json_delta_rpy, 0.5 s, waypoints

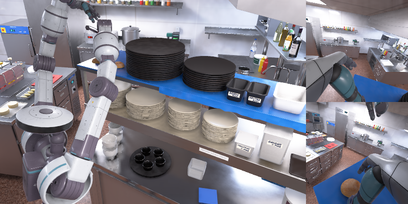R 520 446 810, -21 18 -96, 60 80 2, 55, tips 22 6 153, 22 109 155, 8 54 93. L 554 532 1022, 51 -36 -78, -59 -81 -1, 119, tips 21 14 152, 30 -130 154, 6 -130 154. Camera -107 -1055 1327, 51 70 -49, 81 -58 1

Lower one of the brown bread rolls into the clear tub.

{"right": {"position": {"x": -4.4, "y": 9.0, "z": -40.9}, "rotation": {"roll": -1.0, "pitch": -0.6, "yaw": 5.8}, "thumb": {"thumb_x": 0.0, "thumb_y": -0.3, "thumb_z": 0.0}, "index": {"index_x": -0.2, "index_y": -0.4, "index_z": -0.2}, "middle": {"middle_x": 0.0, "middle_y": 0.0, "middle_z": 0.1}}, "left": {"position": {"x": -0.7, "y": -0.5, "z": -0.1}}}
